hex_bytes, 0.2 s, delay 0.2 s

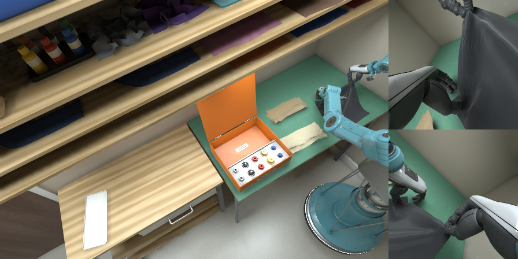R 759 1050 934, 0 100 0, -45 0 89, 0, tips 14 36 124, 22 45 124, 6 47 125. L 613 1162 901, 0 100 1, -14 1 -99, 33, tips 15 -23 125, 21 -74 126, 4 -70 125. Base. Camera 1178, -13 83 55, 99 16 0

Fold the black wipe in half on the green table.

800800800800800800FFF80080080080080080080080080082180280180C7FE9489528008008007FF80F7F3800800800800800800
